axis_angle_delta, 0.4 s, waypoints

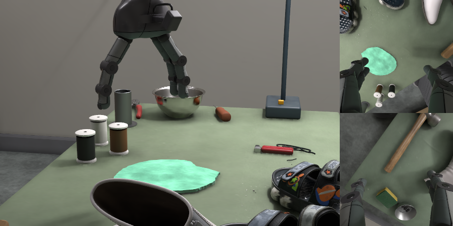R 677 35 144, 0 0 -100, 0 100 0, 126, tips 0 -75 146, 12 74 147, -12 74 147. L 367 502 187, 0 0 -100, 3 -100 0, 120, tips 0 69 146, 12 -68 147, -12 -68 147. Camera 1051 92 367, -80 54 -26, 56 83 0

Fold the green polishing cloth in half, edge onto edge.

right position: 0.0 -0.1 0.0; rotation: 0.51 -0.85 -0.12 0.1
left position: -2.7 2.2 -1.0; rotation: -0.08 -0.03 1.00 14.7; gripper: 9.1; thumb: 0.0 -1.2 0.0; index: 0.0 1.8 0.0; middle: 0.0 1.8 0.0
